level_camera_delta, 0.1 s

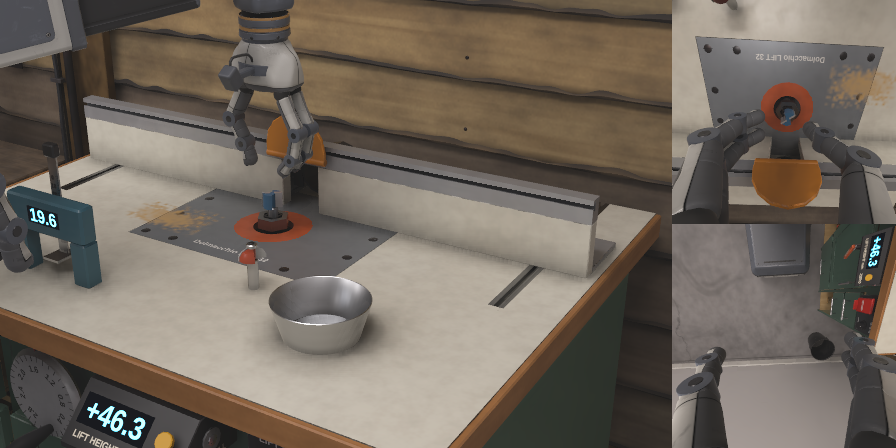R -244 246 480, 0 100 0, 54 0 84, 126, tips 0 -75 146, 12 74 147, -12 74 147. L -86 407 1141, 0 100 0, -84 0 55, 41, tips 0 30 146, 12 -29 147, -12 -29 147. Camera 504, -1 40 92, 100 1 0

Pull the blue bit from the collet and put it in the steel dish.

R500500500 L499517507500500500501t500500500i500500500m500500500
